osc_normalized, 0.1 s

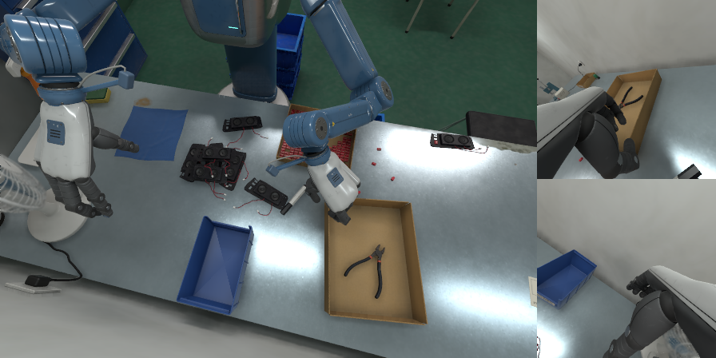R 833 -35 314, 0 0 -100, 100 0 0, 136, tips 21 -15 175, 30 148 177, 6 149 178, -18 150 173, -40 147 146. L 742 469 121, 3 3 -100, -57 -82 -5, 20, tips 24 -38 155, 24 -95 157, 9 -62 105, -14 -57 94, -30 -56 84. Camera 964 366 830, -36 -10 -93, -22 98 -2

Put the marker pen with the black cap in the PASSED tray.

[-0.002, -0.001, 0.002, 0.000, 0.000, 0.000, -1.00, 0.000, 0.000, 0.000, 0.000, 0.000, 0.000, 0.000, 0.000, 0.000, 0.000, 0.000, 0.000, 0.000, 0.000, 0.000, -0.054, -0.073, -0.016, -0.005, -0.008, 0.033, 0.70, 0.000, 0.000, 0.000, 0.000, 0.000, 0.000, 0.000, 0.000, 0.000, 0.000, 0.000, 0.000, 0.000, 0.000, 0.000]
